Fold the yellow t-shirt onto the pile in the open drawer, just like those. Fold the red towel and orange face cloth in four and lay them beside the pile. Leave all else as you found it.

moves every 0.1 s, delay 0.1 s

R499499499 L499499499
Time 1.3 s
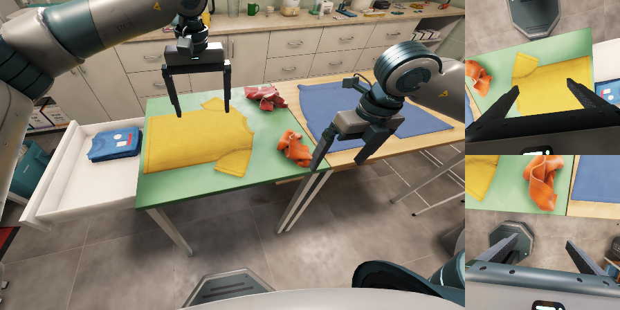C550 R575602326500600500599500515128e651559299 L480582360500600500401500485128e405533325 E491550

B503499500
B511497500
B523495500
B534493500
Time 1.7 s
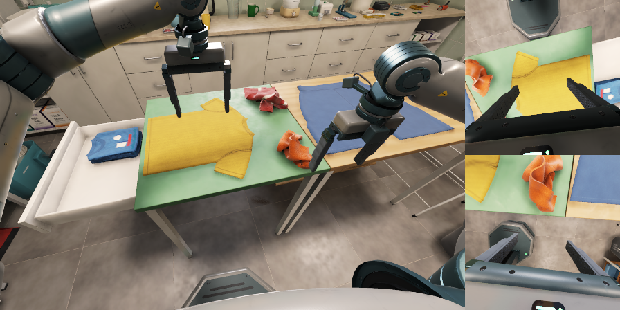C550 R575602327500600500599500515128e651559301 L480581360500600500401500485128e406533326 E491550

B543490500
B550488501
B554488501
B555488500
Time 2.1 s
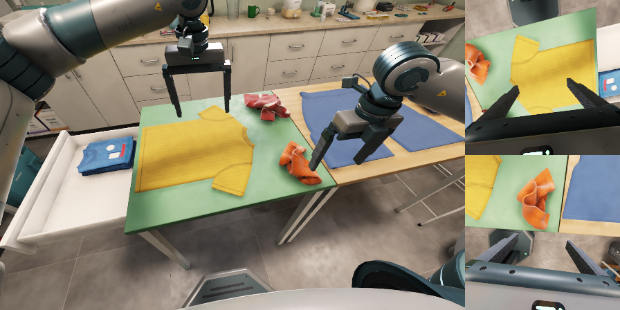C550 R574602327500600500599500515128e651559300 L480582360500600500401500485128e405533325 E491550

B554488500
B550488500
B544490500
B535492500
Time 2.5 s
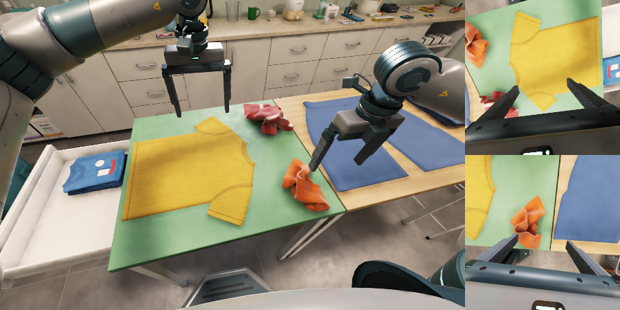C550 R575602326500600500599500515128e651559299 L480582359500600499401500485128e405533324 E491550

B524495501
B513497500
hold
hold
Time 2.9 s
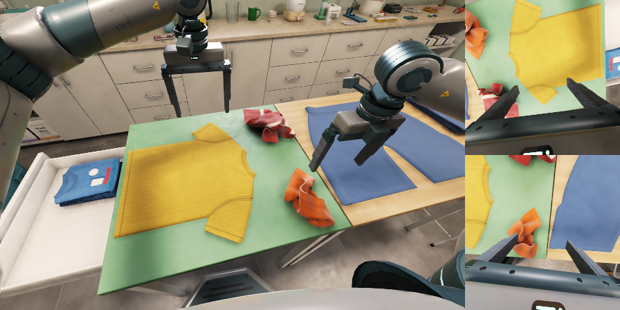C550 R575602326500600500599500515128e651559299 L480581359500600500401500485128e405533324 E491550

hold
hold
hold
hold
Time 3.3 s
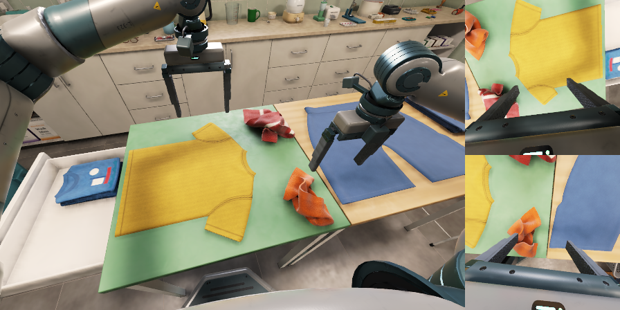C550 R575602326500600500599500515128e651559299 L480582360500600500401500485128e405533325 E491550

hold
hold
hold
R499500499 L499500499
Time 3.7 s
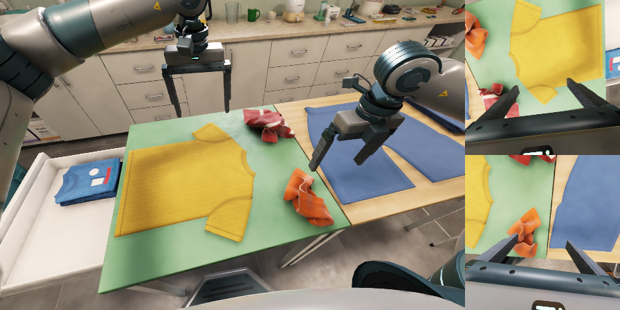C550 R575602326500600500599500515128e651559300 L480581360500600500401500485128e405533325 E491550

Re500498500 Le501500501
Re500496499 Le500498501
Re501492498 Le499496501
Re501490497 Le499495502
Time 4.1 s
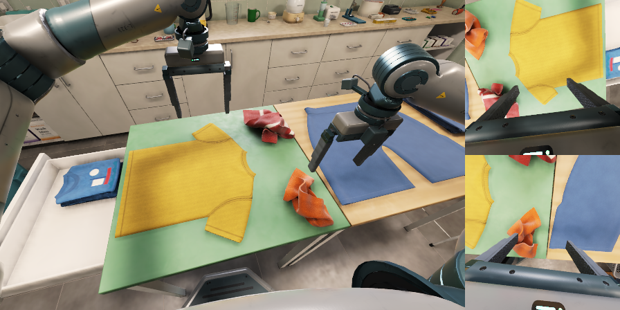C550 R574604326500600500599500516128e651559299 L480583360500600500401500485128e405534325 E491550

Re502488496 Le499494502
Re502486495 Le499493502
Re502485495 L499501499e499492501
Re501485496 Le499492501
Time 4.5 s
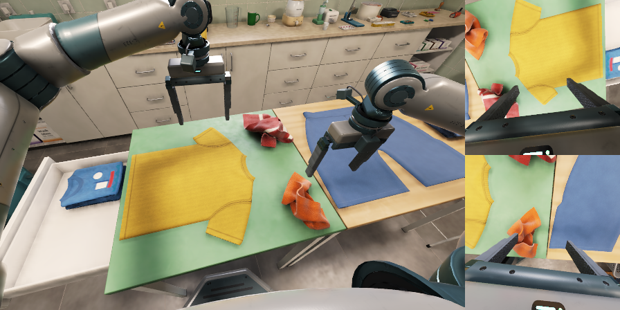C550 R574611326500600500599500515128e652562297 L480591360500600500401500485128e404539325 E491550

Re501485496 Le499492501
Re501484496 Le499491501
Re501483496 Le499490501
Re501484496 Le499490501
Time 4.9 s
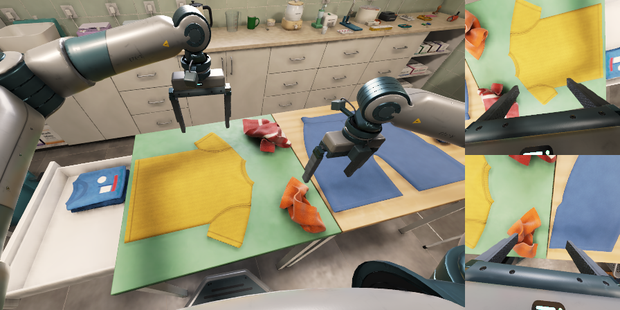C550 R574619326500600500599500516128e652565296 L480599360500600500401500485128e404544325 E491550

Re500484497 Le500490501
Re500484497 Le500491501
Re500483497 L499499499e500491500
Re500484497 Le500491500
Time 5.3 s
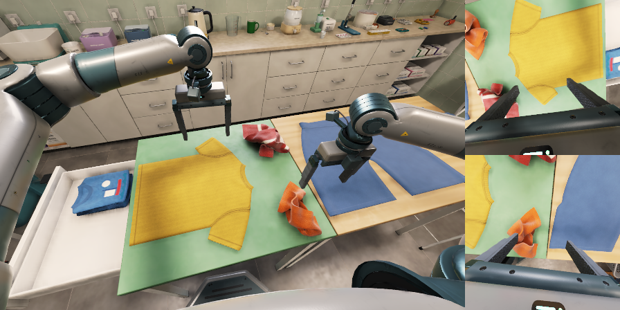C550 R574628326500600500599500515128e653568294 L480608360500600500401500485128e403549325 E491550

R499498499e499487498 Le500492500
Re500489499 L500498498
L499498498
hold
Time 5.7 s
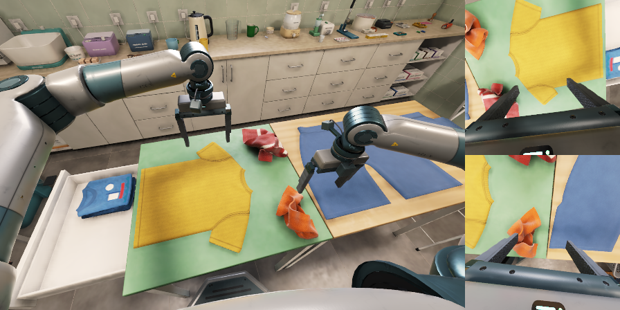C550 R574634326500600500599500516128e653570294 L480613360500600500401500485128e403552325 E491550

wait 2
E501502
E511516
E526538
E538555
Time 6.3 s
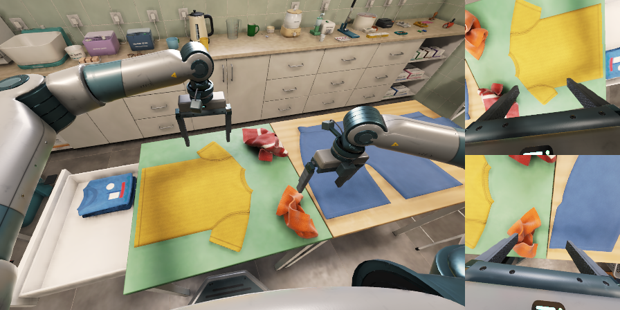C551 R576634325500600500599500514128e654569291 L483613360500600500401500486128e405552327 E492551

E535552
hold
hold
hold
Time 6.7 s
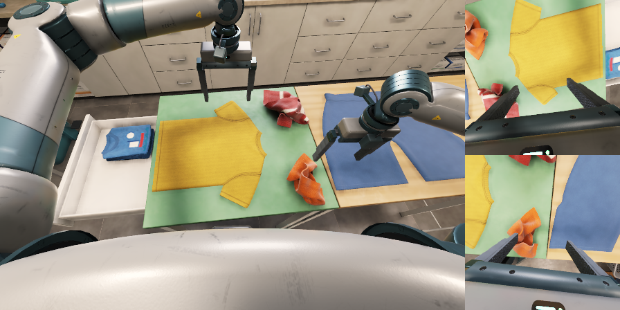C563 R588630318500600500600500501128e660565274 L500610365500600500400500499128e418549342 E500562

hold
hold
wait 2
R495499500500502500460 L494499495500498500460
R490499500500505500460 L488499491500496500460
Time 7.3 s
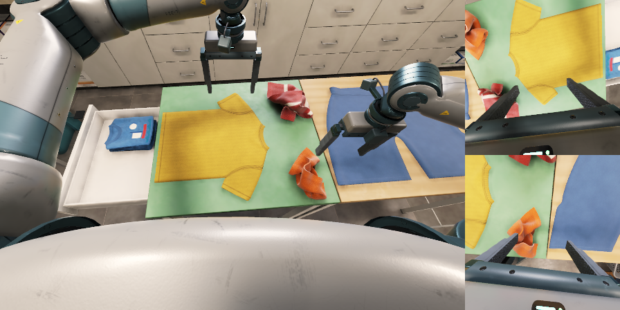C563 R588630318500600500600500500126e660565273 L500609365500600500400500500128e418548343 E500563

R485499500500507500460 L482500487500494500460
R482499500500509500460 L478501485500492500460
R479499501500510500460 L476501482500491500460
R477499501500511500481 L474502480500490500460
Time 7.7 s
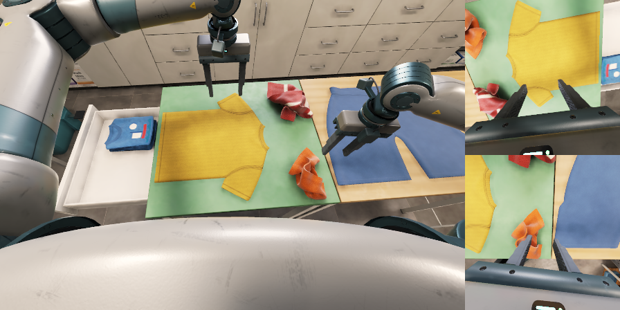C563 R583630318500600500600500490046e658568279 L494610361500600500400500492052e412549341 E500563

R475500501500512500500 L472503478500490500480
R473500501500513500500 L470504478500489500500
R471501500500514499500 L468506476500488500500
R469501500500515499500 L467507475500487500500
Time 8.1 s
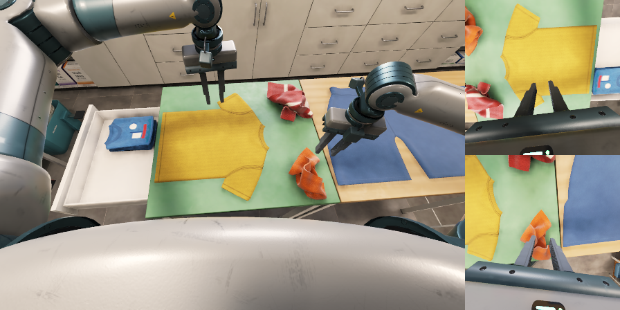C563 R575630319500600500597500476037e653573287 L485611354500600500402500479032e402550338 E500563

R467501500500516500500 L466509474499486500500
R465502500500516500500 L466511474499485500500
R464502499500517500500e471512533 L466513473499485500500
R462503499500518500500e470506535 L465515472500485500500
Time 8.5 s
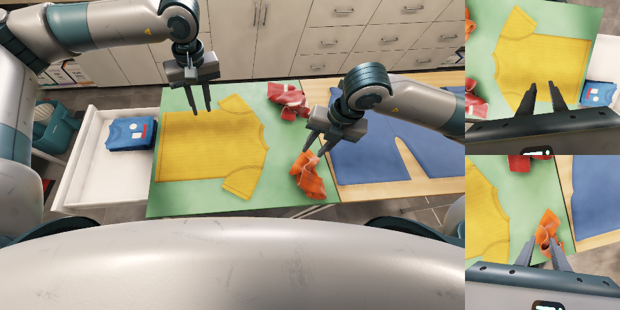C563 R564631319500600499591500459037e644579298 L474615345500600500407500463032e391553332 E500563

R462502499501519500500e470502535 L465516472500484500500
R460503499501519500500e469500536 L466518472500484500500
R459504497500519500500e465498537 L467519473499483500500
R458505495500519500500e463496537 L468520474500483500500
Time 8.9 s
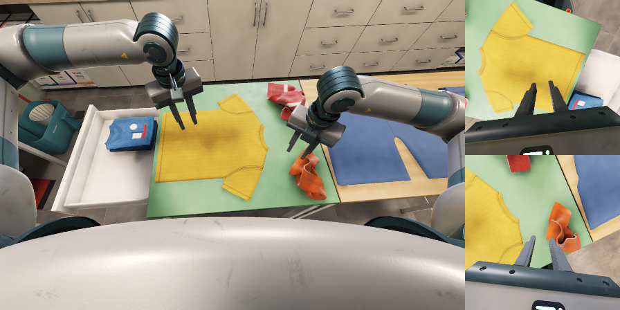C563 R551633319500600500580500440037e634580310 L463621337500600500415500447032e379557325 E500563

R456507491500519500500e461502535 L469521474500483500500
R455507487500519500500e458503534 L470522474500484500500
R456509484500519501500e456504530 L471523475500484500500
R457510482500518501500e455507527 L473523476500484500500
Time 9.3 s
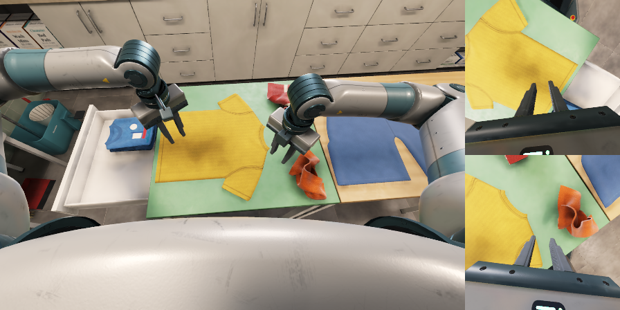C563 R537636316501600500565499424037e620580321 L453629328500600500427500432032e369562316 E500563

R460511480500518501500e456505524 L475522477500484500500
R463512479500517500500e457506522 L477522478499485500500
R467512479500517500500e461510516 L478521479499486500500
R471514479500516500500e464517510 L480521480500487501500
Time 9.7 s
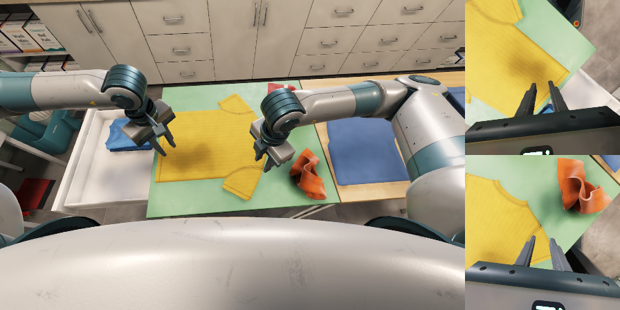C563 R524640309501600500548500413037e606582329 L445637322500600500440500420032e362566307 E500563

R476514480500515501500e470514507 L482521482500490500500
R480516480500514501500e474508507 L485522483500492500500
R484517481500513501500e478509504 L486524485500494500500
R487518480500512500500 L488524487500495500500
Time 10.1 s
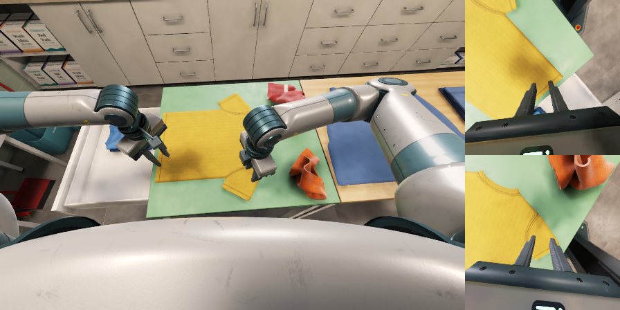C563 R517645303500600500533500406037e596586332 L439644316500600500449500414032e357569299 E500563

R489519481500511500500 L490523488500495500500
R491518481500509500500 L491521489500495501500
R493517483500508500500 L493518490
R495515485500507501500 L494515492500497500500
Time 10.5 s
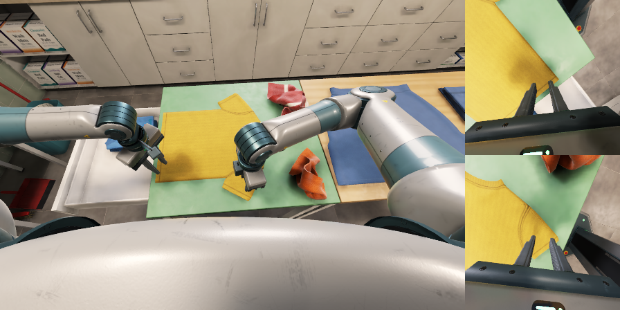C563 R513651298501600500522500402037e590594330 L436652313500600500454500411032e355573295 E500563

R497510490 L497510495
R499505494
hold
L501499499
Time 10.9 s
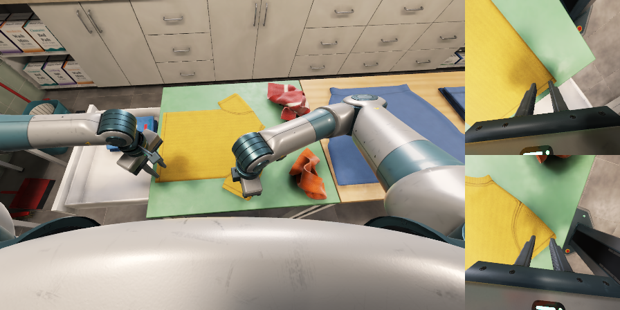C563 R512654295500600500518500402037e589597329 L435654312500600500455500411032e354574293 E500563

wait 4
R501499499 L502498499
hold
hold
R501499499
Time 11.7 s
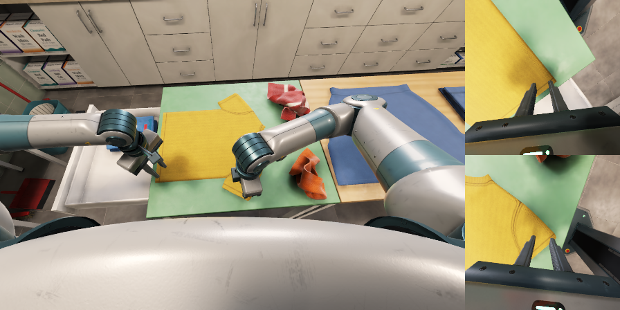C563 R512654295500600500518500402037e589597329 L435654312500600500455500411032e354574293 E500563

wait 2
R502500498 L501500498
R503502498 L502502497
R504504498 L503504496
R504506498 L503505496501499501500
R503506498 L503506496
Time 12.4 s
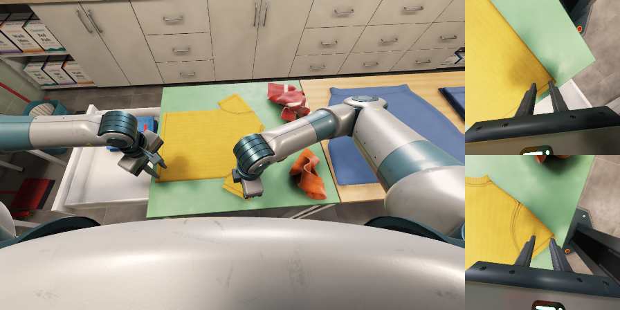C563 R513655295500600500518500402037e590598328 L436655311500600500455500411032e354575293 E500563

R503507498501500499500 L502506497
R502507498 L502506497
R502507498 L501506498
R501507499500500500500 L501506499e500500501
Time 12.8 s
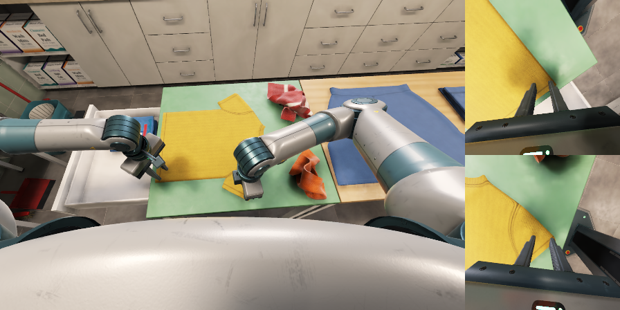C563 R514658294501600500518500402037e590599327 L436658310500600500456500410032e355576293 E500563

R501507499 L501507499
R501507499 L501507499
R501507499 L501507499
R501507499 L500506499
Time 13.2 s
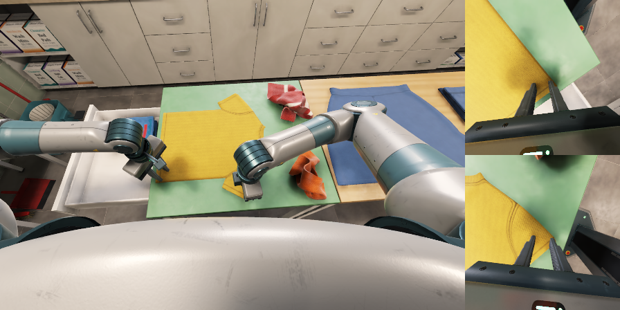C563 R514660294501600500518500402037e591601326 L436660310500600501456500410032e355577293 E500563

R501499499 L501499499
R501499499
hold
hold
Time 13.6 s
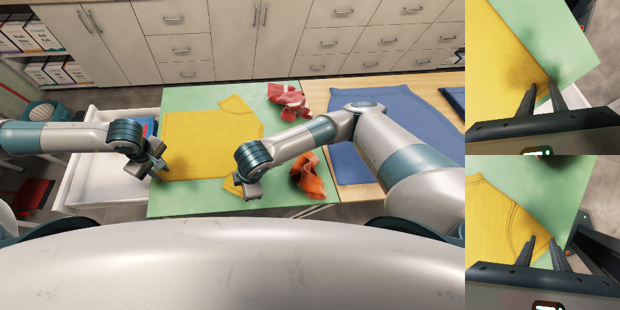C563 R514660294501600500518500402037e591601326 L436660310500600501456500410032e355577293 E500563

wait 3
L500500499
R501501499 L500501499
hold
R501502499
L501502499
R501502499500500500496 L501502499500500500496
R501501500 L501501500
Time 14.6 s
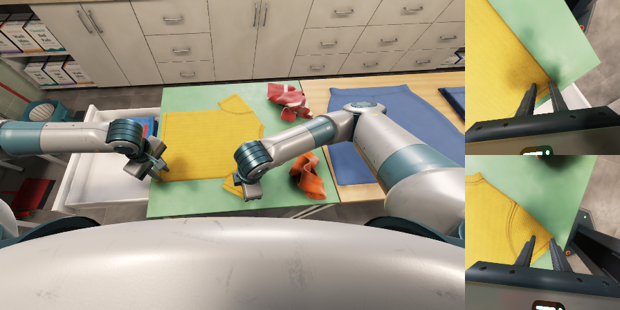C563 R514661294500600500518500402034e591601326 L436661310500600501456500410029e355577293 E500563

R501501501500500500493 L501501501500500500494
R500502502
R500502503500500500497 L502502502500500500497
R500502504 L502502502
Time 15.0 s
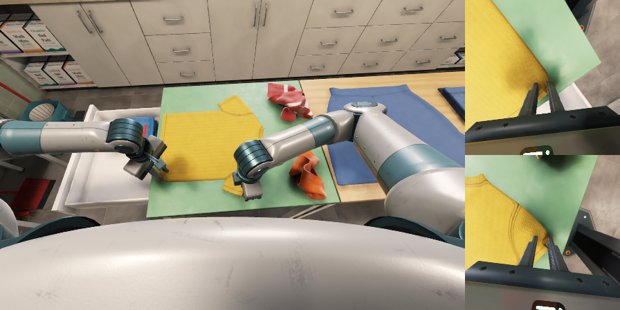C563 R514661295500600500518500402024e591600327 L436661311500600501456500410020e355577294 E500563

R500501504500500500494 L502501503500500500496
R500501504 L502501503
R500502504501501500496 L502502503500500500496
L503502503
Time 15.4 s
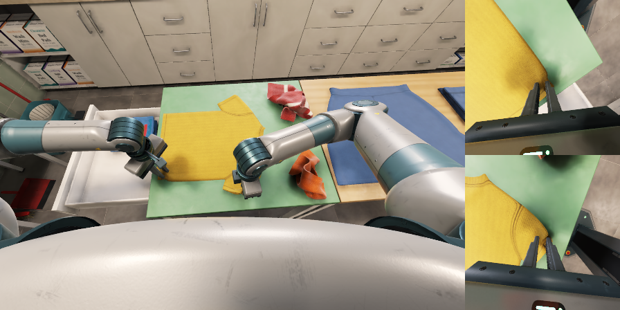C563 R513660296500600500518500402014e592600327 L437661312500600500456500410012e356577294 E500563

R500501503501500500495 L503501502500500500496
R500501504500500500500 L503501503
R500502504
R501502504500500500497 L502502503500500500497
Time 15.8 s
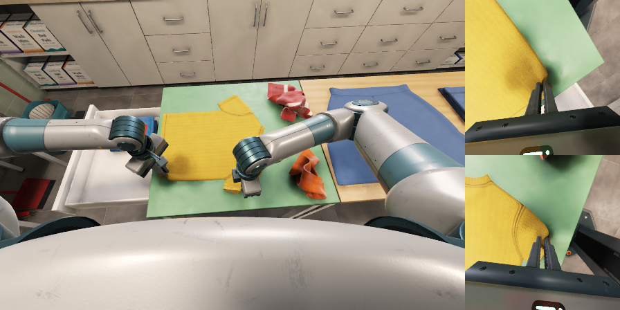C563 R513660297501600500518500402009e592599327 L437660313500600500456500410007e356577295 E500563

R501502503500500500495
R501502503 L502501502
hold
hold
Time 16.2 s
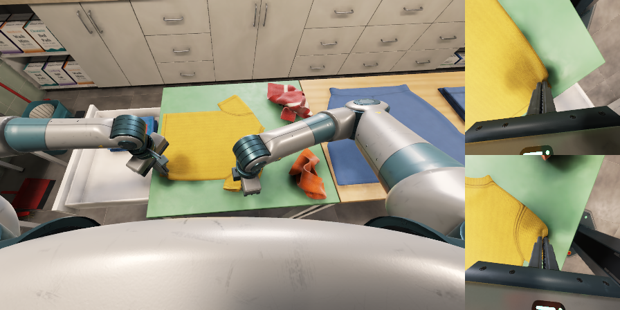C563 R513661298501600500518499402004e592599327 L438661313500600500456500410003e357578296 E500563

R501501501501500500490 L501502500
hold
R501502500
L501501500
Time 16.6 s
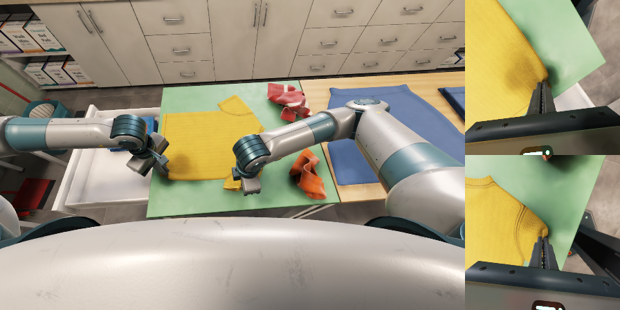C563 R513660298501600500518500402003e592599327 L438660313500600500456500410003e357578296 E500563

hold
hold
hold
L501502500
R501501500
L501501500
R501502500
hold
L501502500
hold
L501501500
hold
hold
L501502500
hold
hold
L501501500
hold
hold
hold
R501501500 L501502500
hold
R501502500
L501501500
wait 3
L501502500
hold
hold
L501501500
hold
hold
L501502500
hold
R501501500
L501501500
R501502500
hold
hold
L501502500
hold
hold
L501501500
hold
hold
L501502500
hold
hold
R500499502499501500500 L501501501500499500500
R500495504 L501499501499499500500
R500491507498501500500 L501498502498498500500
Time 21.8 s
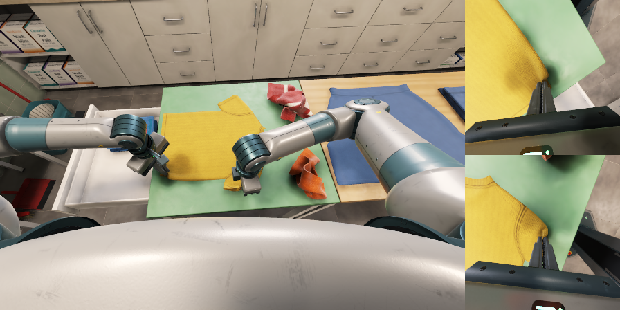C563 R513660299501600499517499402003e592599327 L438660313500600500456500410003e357578296 E500563

R500487509497501500500 L501496503497498500500
R500485511496501500500 L501494503497497500500
R500483512496501500500 L500492504496497500500
R500481513495501500500 L500492503495497500500
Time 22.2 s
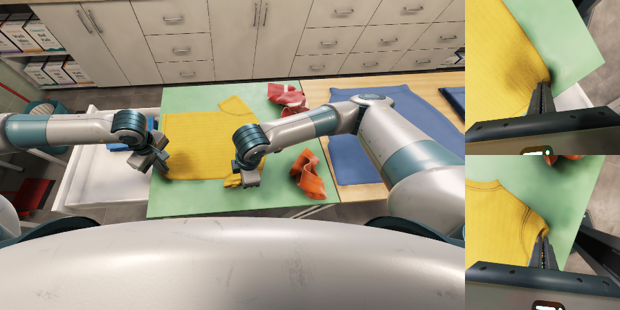C563 R513656302501600495516495401003e593595329 L438659314500600496459496409003e357577297 E500563

R500479515495501500500 L500491504495497500500
R500479516494501500500 L501491504495496500500
R499478518494501500500 L501491505494495500500
R499478519494502499500 L501491505494495500500
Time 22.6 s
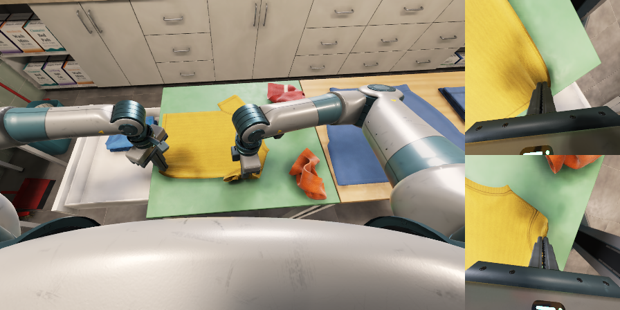C563 R513649308501599489515489402003e595589331 L437656316500599490463491408003e358575298 E500563

R499478520494502499500 L500491506493495500500
R500479521493502499500 L500491506493495500500
R500481521493502500500 L500491506493495501500
R500483523492502500500 L501492506492495501500
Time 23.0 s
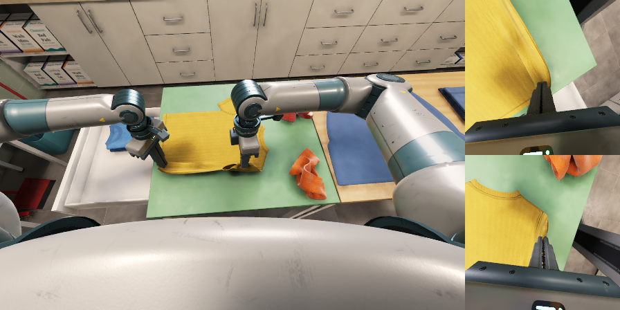C563 R512642315502598481513481403003e595583333 L437654318501598482468483407003e359573300 E500563

R499485523492502499500 L501493506492495501500
R499488524492501499500 L500494506492494501500
R499491524493501499500 L500495506492494501500
R499495524493502499500 L500496507492494501500
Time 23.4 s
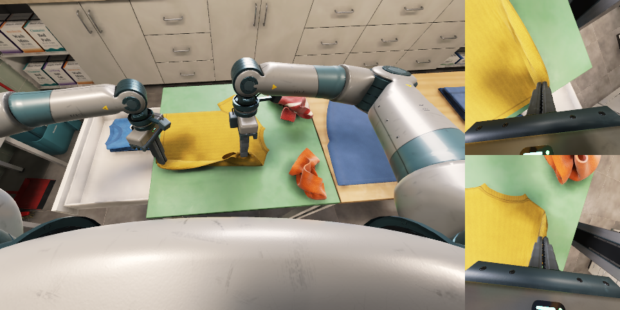C563 R512638323502596472511472405003e594580335 L437652320501596473474474407003e361573303 E500563

R500499524493502499500 L501497507492495502500
R500503523492502499500 L501498507492495502500
R499506524492502499500 L501500506492495502500
R499510523493502499500 L501501506492495502500
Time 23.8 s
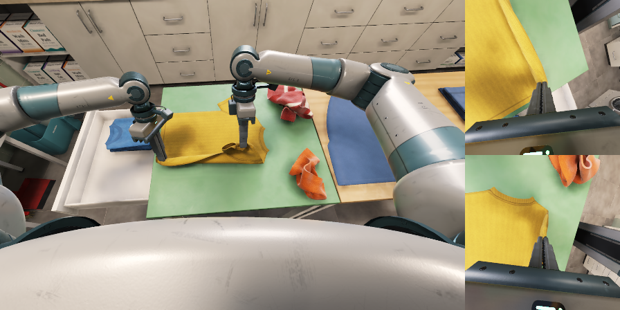C563 R511638331503593463509463407003e592580335 L437651323502593464480465409003e363573306 E500563

R499512523493502499500 L500502506493495502500
R500514522493501499500 L500503506493495502500
R500516521493501499500 L500504506493495502500
R500517520494501499500 L500504505493495502500
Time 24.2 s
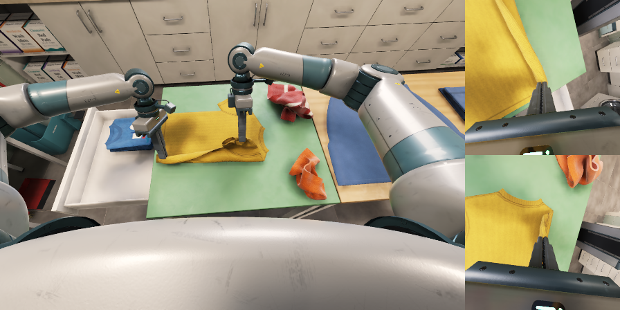C563 R511643339503589455507455411003e587582336 L437653325502590456487456411003e366575309 E500563

R499518519495501499500 L500505505494496502500
R500518518495501499500 L501505504494496502500
R500517516495501499500 L501505504495497502500
R500516515495501499500e480499504 L500504504495497502500
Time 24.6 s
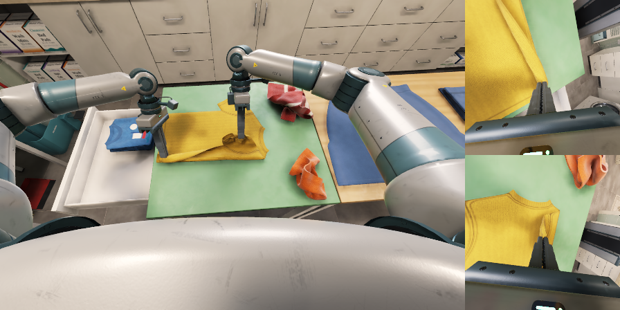C563 R510649345504586449505449414003e581584336 L437655327503586449492450414003e369576311 E500563

R500515513496501499500e481495505 L500503503495497501500
R500514512497501499500e482494505 L500503503496497501500
R500512511497501499500 L500503502496498501500
R500510509 L501503502497498502500
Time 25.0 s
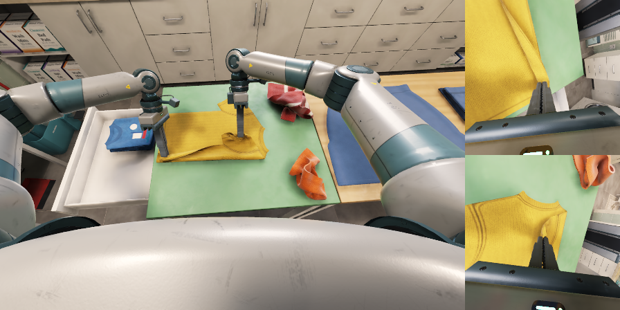C563 R510654349504583445503445417003e576583338 L437656328503583445495445416002e371578312 E500563

R500508507498501500500 L501502501
R501506504 L501501501499499501500
hold
hold
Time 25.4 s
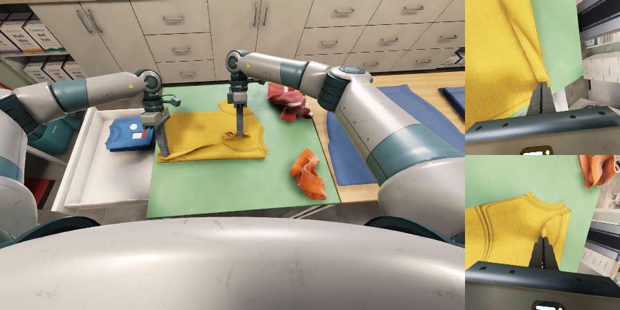C563 R510657352504582443503443418003e573583338 L437657329503582443497443418002e373578313 E500563

hold
R501497499500500500513 L501498499500500500514
R501496499499500500525 L501496499500500500526
R501495499 L501495499
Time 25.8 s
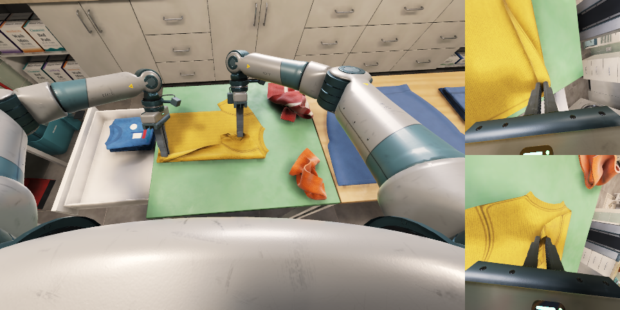C563 R510656352504582443503443418028e573583338 L437656329503582443497443418029e373578313 E500563

R501495499500500500512 L501494499500500500512
R501494499 L501494499
R501494499 L501494499
R501494499 L501494499
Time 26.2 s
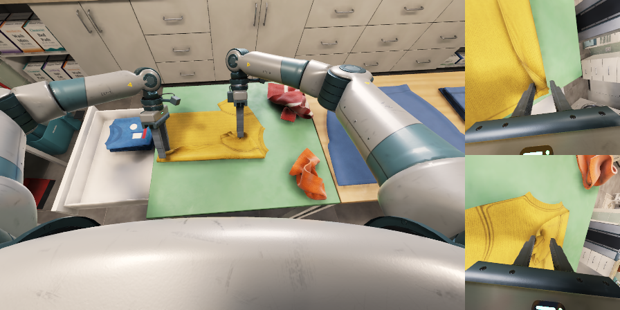C563 R510655352504582443502443418040e573583338 L437655329503582443497443418041e372577313 E500563

R500495498 L501495499
L501496499
hold
R501499499
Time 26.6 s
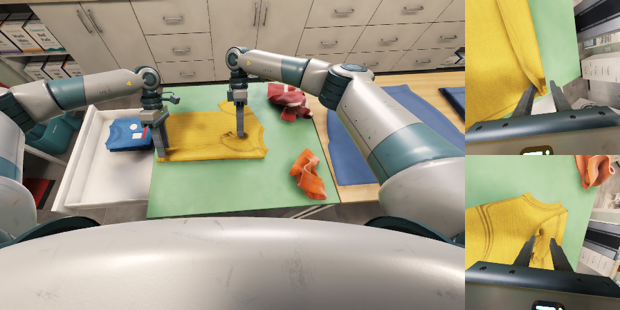C563 R510654352504582443503443418040e574582338 L437654329503582443497443418041e372577313 E500563

hold
hold
R501499498503500500516 L501499500502499501500
R501500497506499501500 L501499500503499501500
R501500497509499501500 L501499501505498501500
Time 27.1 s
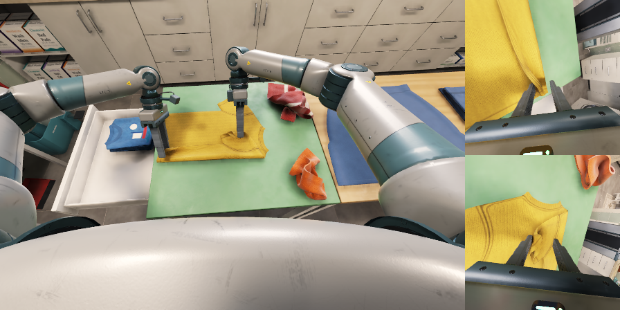C563 R510654351504583445503445417056e575582338 L437654329503583444497444417041e372577313 E500563

R502501496511499501500 L501499501506498501500e497495499
R501501497512500501500 L500499502507498502500
R501501497512500501500 L500499502507498502500
R501500498512500501500 L500500502507498502500
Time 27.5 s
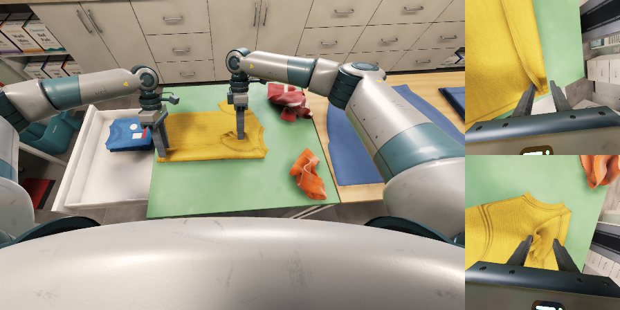C563 R510655351503590456504456410056e581581338 L437654330503587450500450413041e370575312 E500563

R501500498512499502500 L500500502507498502500
R501500499513499502500 L501500503507497502500
R501501500514499502500 L501499503508497502500
R500501501514500501500 L501499504508498501500
